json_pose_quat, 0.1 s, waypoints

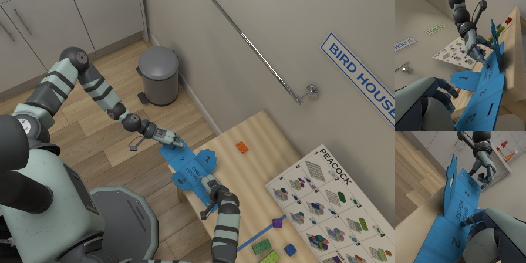R 474 -146 11, -1 1 -100, 14 99 1, 58, tips 13 -10 103, 13 84 105, 5 37 63, -9 34 56. L 465 52 23, 35 -40 -84, -54 65 -54, 37, tips 11 -5 94, 13 -73 95, 5 -37 63, -8 -34 56. Base. Camera 264 -283 1135, 26 29 -92, 83 -55 6
{"right": {"position": [0.474, -0.146, 0.011], "rotation": [0.007, -0.072, -0.997, -0.007], "gripper": 0.058, "thumb": [0.013, -0.010, 0.103], "index": [0.013, 0.084, 0.105], "middle": [0.005, 0.037, 0.063], "ring": [-0.009, 0.034, 0.056]}, "left": {"position": [0.465, 0.052, 0.023], "rotation": [0.101, -0.325, 0.903, -0.260], "gripper": 0.037, "thumb": [0.011, -0.005, 0.094], "index": [0.013, -0.073, 0.095], "middle": [0.005, -0.037, 0.063], "ring": [-0.008, -0.034, 0.056]}, "base": [0.000, 0.000, 0.000]}

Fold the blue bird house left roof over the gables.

{"right": {"position": [0.471, -0.149, 0.001], "rotation": [0.012, -0.075, -0.997, -0.002], "gripper": 0.042, "thumb": [0.016, -0.006, 0.103], "index": [0.012, 0.075, 0.107]}, "left": {"position": [0.468, 0.022, 0.086], "rotation": [0.132, -0.302, 0.874, -0.356], "gripper": 0.036, "thumb": [0.014, -0.006, 0.094], "ring": [-0.008, -0.034, 0.055]}}
